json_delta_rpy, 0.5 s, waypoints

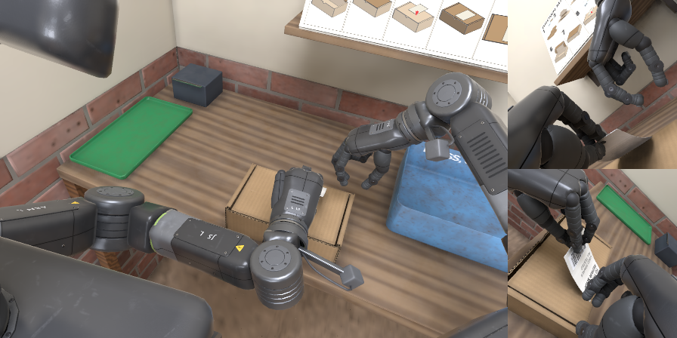R 515 -268 146, 0 0 -100, 10 100 0, 24, tips 15 27 124, 23 66 125, 6 66 125, -10 40 66, -22 39 60. L 465 -178 143, 77 8 -63, -64 7 -77, 0, tips 15 -38 125, 23 -49 125, 6 -50 125, -10 -43 56, -22 -41 51. Base. Camera -12 -194 614, 72 17 -68, 27 -96 4

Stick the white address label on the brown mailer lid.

{"right": {"position": {"x": 5.4, "y": 44.7, "z": -9.4}, "rotation": {"roll": 0.0, "pitch": 0.1, "yaw": 0.0}, "thumb": {"thumb_x": 0.3, "thumb_y": 0.0, "thumb_z": -0.3}, "index": {"index_x": 0.1, "index_y": 0.4, "index_z": -0.1}, "middle": {"middle_x": 0.0, "middle_y": 0.1, "middle_z": 0.4}, "ring": {"ring_x": 0.0, "ring_y": 0.1, "ring_z": 0.4}, "little": {"little_x": 0.4, "little_y": 0.1, "little_z": 0.4}}, "left": {"position": {"x": -18.0, "y": 2.0, "z": -28.3}, "rotation": {"roll": 0.1, "pitch": 0.1, "yaw": 0.0}, "thumb": {"thumb_x": 1.1, "thumb_y": -7.3, "thumb_z": -2.1}, "index": {"index_x": -0.9, "index_y": 3.3, "index_z": -1.1}, "middle": {"middle_x": -0.2, "middle_y": 3.6, "middle_z": -1.8}, "ring": {"ring_x": 0.0, "ring_y": 0.2, "ring_z": 0.3}, "little": {"little_x": 0.4, "little_y": 0.0, "little_z": 0.1}}}
